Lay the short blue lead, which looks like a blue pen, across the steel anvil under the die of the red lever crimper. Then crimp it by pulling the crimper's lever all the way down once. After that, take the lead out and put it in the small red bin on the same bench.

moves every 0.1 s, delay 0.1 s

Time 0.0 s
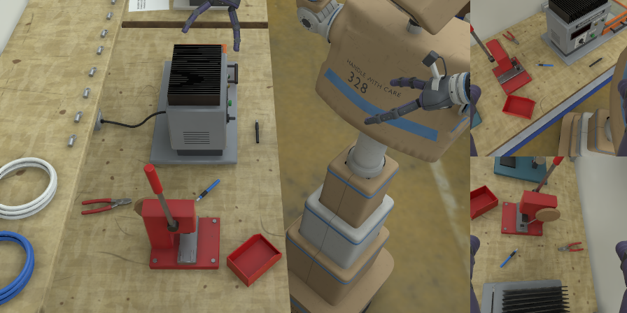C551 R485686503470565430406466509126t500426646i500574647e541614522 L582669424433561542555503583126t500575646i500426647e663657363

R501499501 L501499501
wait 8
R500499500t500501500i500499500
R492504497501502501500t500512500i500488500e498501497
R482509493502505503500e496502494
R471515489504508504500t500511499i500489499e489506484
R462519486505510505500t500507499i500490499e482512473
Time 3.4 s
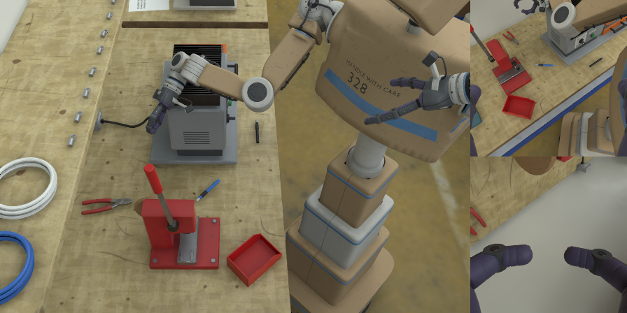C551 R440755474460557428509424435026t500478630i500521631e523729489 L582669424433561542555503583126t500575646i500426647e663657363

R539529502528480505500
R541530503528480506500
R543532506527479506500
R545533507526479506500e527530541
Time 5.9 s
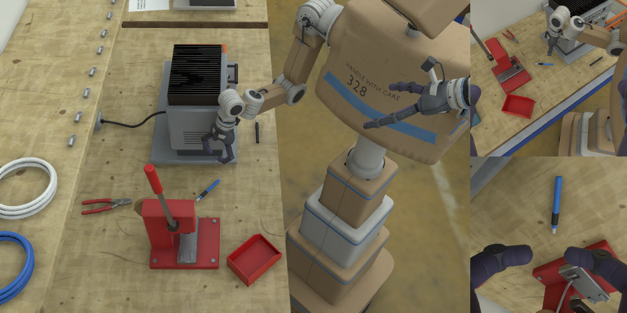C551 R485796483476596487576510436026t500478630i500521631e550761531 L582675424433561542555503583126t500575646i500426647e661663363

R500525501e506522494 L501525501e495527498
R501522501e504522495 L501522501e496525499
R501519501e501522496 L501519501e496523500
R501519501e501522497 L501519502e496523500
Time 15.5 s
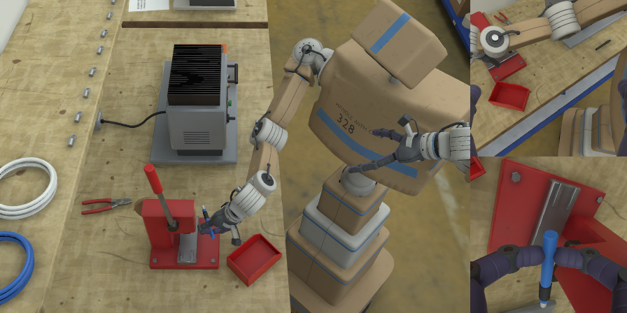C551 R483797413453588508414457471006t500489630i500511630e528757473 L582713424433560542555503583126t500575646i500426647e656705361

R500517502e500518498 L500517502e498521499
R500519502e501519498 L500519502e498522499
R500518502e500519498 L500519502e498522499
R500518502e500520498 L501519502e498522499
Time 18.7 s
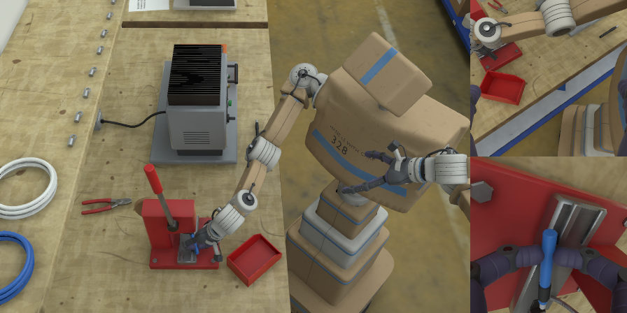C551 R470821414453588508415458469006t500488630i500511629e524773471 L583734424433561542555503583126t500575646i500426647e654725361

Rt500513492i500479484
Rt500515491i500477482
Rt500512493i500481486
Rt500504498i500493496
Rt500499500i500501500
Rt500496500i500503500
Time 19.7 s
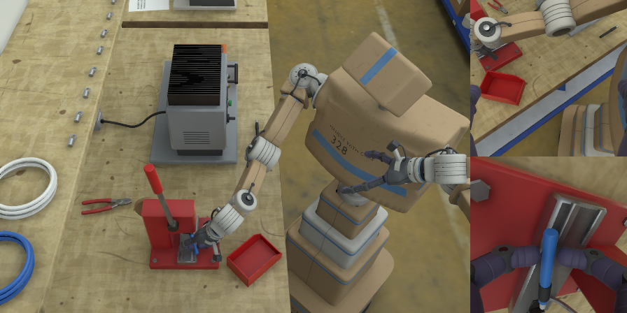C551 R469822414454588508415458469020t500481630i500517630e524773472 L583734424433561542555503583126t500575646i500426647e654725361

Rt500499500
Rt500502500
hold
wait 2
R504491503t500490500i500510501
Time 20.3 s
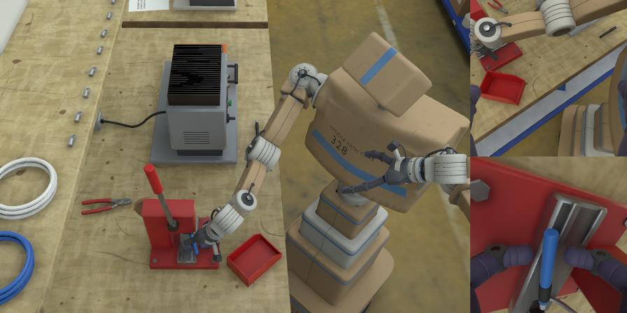C551 R469822414453588508415458469025t500479630i500520630e524773472 L583734424433561542555503583126t500575646i500426647e654725361

R509484504500499501500
R517483502499497502500t500492500
R524484498496495504500i500504500
R527480494492495506500
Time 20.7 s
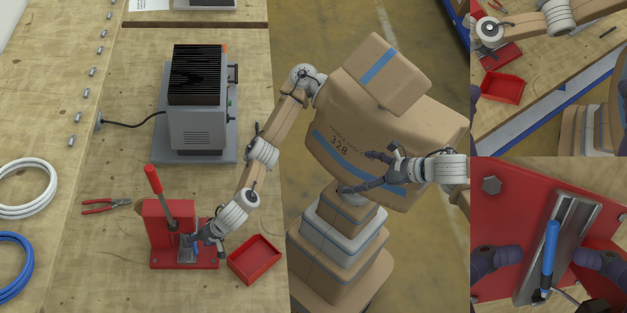C551 R474817414451587505417455468043t500469630i500529631e523778475 L583734424433561542555503583126t500575646i500426647e654725361

R524471490487495507500
R513457488481497506500
R503446487475500505500
R497440490471503504500
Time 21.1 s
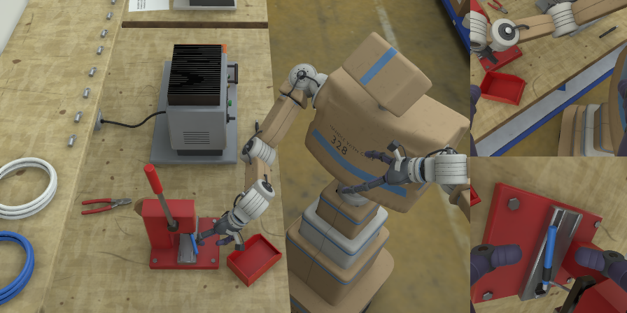C551 R482802408443581483423441475044t500469630i500530631e519781480 L583734424433561542556503583126t500575646i500426647e654725361

R494439495469504503500
R492440502467505501500
R490442507466506498500
R488446512467507497500
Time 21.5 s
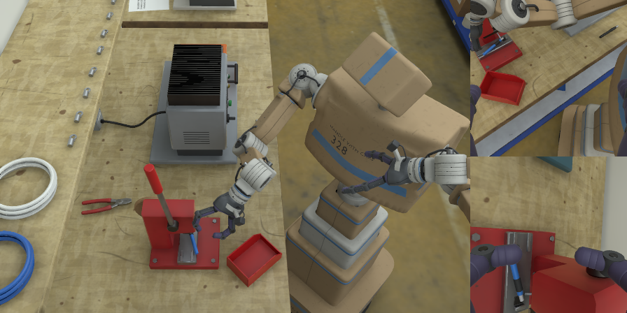C551 R479778405439565453425435508045t500469630i500530631e513781485 L583734424433561542555503583126t500575646i500426647e654725361

R485447515466508496500
R483451517466508496500
R482453518467509496500
R480456516467509496500
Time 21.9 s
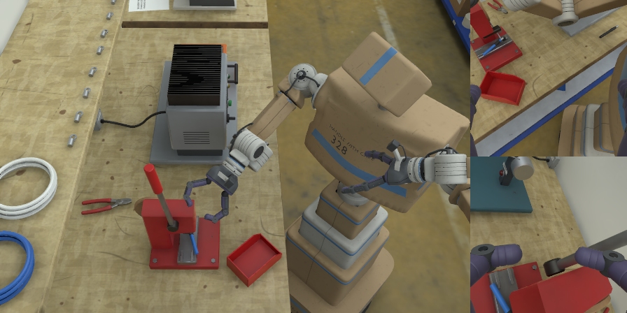C551 R473756411437541434424452544045t500469630i500530631e511783489 L583734424433561542555503583126t500575646i500426647e654725361

R478457514467509496500
R476460511467510496500
R474462508467510496500
R472467502469509496500e536504474
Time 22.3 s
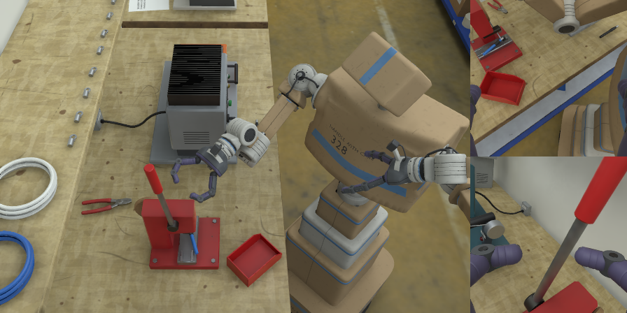C551 R464738415430513430429484568044t500469630i500530631e521787482 L583734424433561542555503583126t500575646i500426647e654725361

R472472496473508497500e522498482
R473480490481505498500e505493491
R473488484487502500500e499489493
R474493480493500501500e496486493
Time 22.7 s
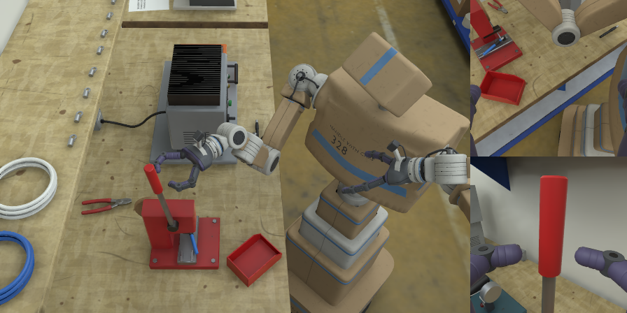C551 R452727413424494435435511575044t500469630i500530631e525784477 L583734424433561542555503583126t500575646i500426647e654725361

R475495478496499501500e494482493
R479496481497499500500e492482495
R484497486
R491499493
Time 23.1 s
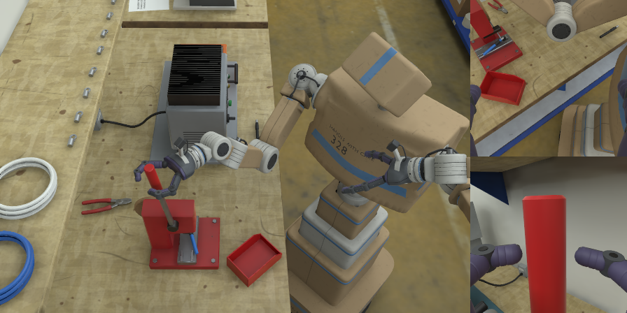C551 R442725405424490436435515574044t500469630i500530631e523777475 L583734424433561542555503583126t500575646i500426647e654725361

hold
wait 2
R500499501
R501499501500500501500t500502500i500495500
R507497501499500504500
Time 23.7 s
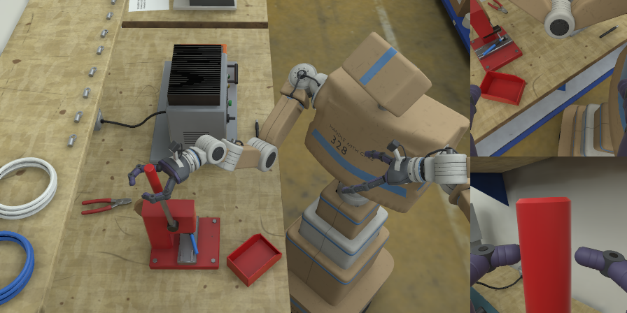C551 R440725403424490435435515574044t500469630i500530631e522777474 L583734424433561542555503583126t500575646i500426647e654725361

R514496502499500507500t500507500i500495500
R521495502500499510500i500495500
R528496502500498513500i500495500
R535497502499496516500t500502500i500495500
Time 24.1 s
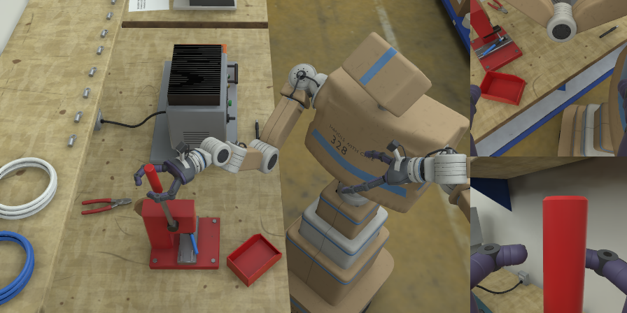C551 R447724403427481435433508574032t500476630i500524631e525783476 L583734424433561542555503583126t500575646i500426647e654725361

R541498502499494520500t500502500i500495500
R547501502500493522500t500503500i500493498
R550505502500493523500t500503500i500492498
R550509502501493523500t500503500i500492498
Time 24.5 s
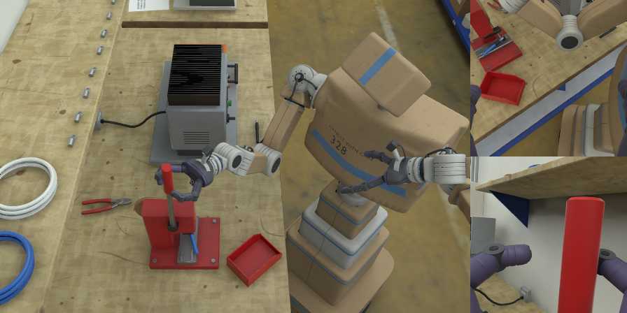C551 R464724403440463429427488568029t500478630i500524633e529796484 L582734424433561542556503583126t500575646i500426647e654725361

R547513502501493523500t500503500i500492498
R545517502502493523500i500492498 L500499501
R544521502502493523500t500503500i500491498
R543525502503494523500i500491497
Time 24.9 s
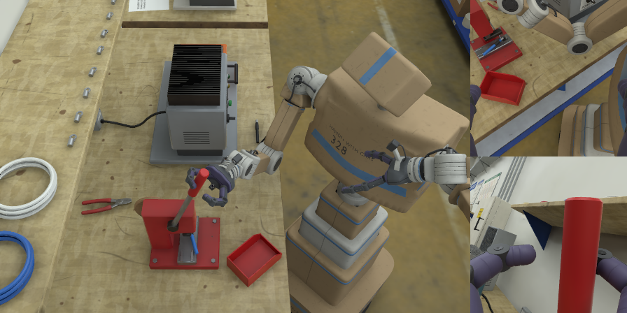C551 R483730403462449423429462560023t500481630i500522634e530805495 L582734424433561542555503583126t500575646i500426647e654725361

R539527502503494522500t500503500i500491497
R536530501504494522500t500503500i500490497
R532530501504495521500e489506526
R525527502503496517500t500503500i500490497
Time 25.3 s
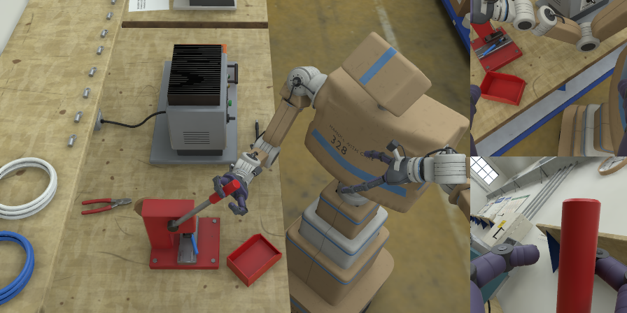C551 R499741403485445418440439552017t500485631i500519634e528810507 L582734424433561542555503583126t500575646i500426647e654725361

R519524502503497514500i500490497
R514519502502498511500t500503500i500490497
R510515502502499509500t500503499i500490496
R507513502501500508500t500504499i500490496
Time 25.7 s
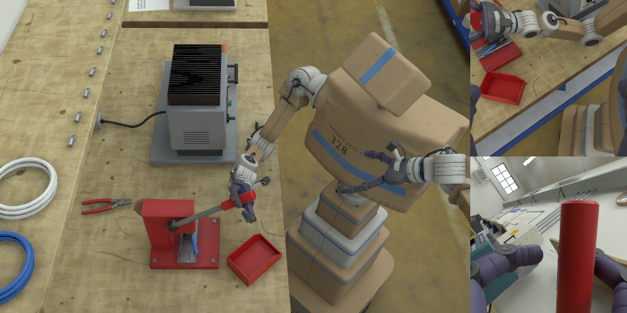C551 R507751403499447415451427547011t500488631i500515634e526810512 L582734424433561542555503583126t500575646i500426647e654725361

R506512501501500507500i500490497
R506512501501500506500t500503500i500490497
R506511502501500505500t500503500i500493496
R505509501500500503500t500503500i500493495
